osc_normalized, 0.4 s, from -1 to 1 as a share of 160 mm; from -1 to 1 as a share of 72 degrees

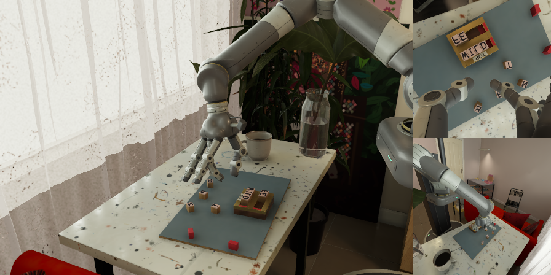R 567 -38 95, -16 22 -96, 68 74 5, 30, tips 0 -28 176, 30 124 157, 0 25 178, -30 122 159. Camera 426 984 615, 18 -91 -37, -98 -18 -2

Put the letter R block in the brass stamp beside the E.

[0.225, -0.216, -0.004, -0.026, -0.066, 0.509, 0.60, 0.000, 0.000, 0.000, 0.000, 0.000, 0.000, 0.000, 0.000, 0.000, 0.000, 0.000, 0.000]
